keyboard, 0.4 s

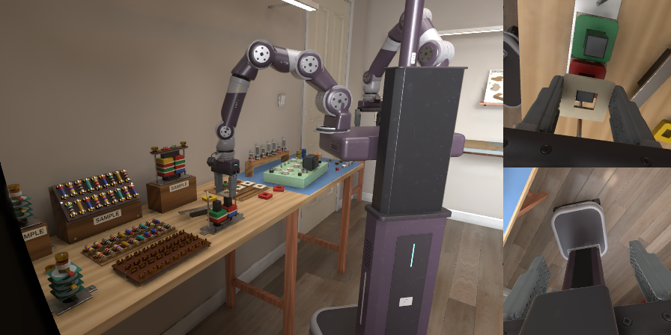R 536 195 1451, 0 100 0, 99 0 15, 94. L -94 377 1078, -1 100 0, -80 -1 60, 53. Base. Camera 498, 0 26 97, 100 0 0

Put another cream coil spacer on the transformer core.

L> d2 f17 w1 x10
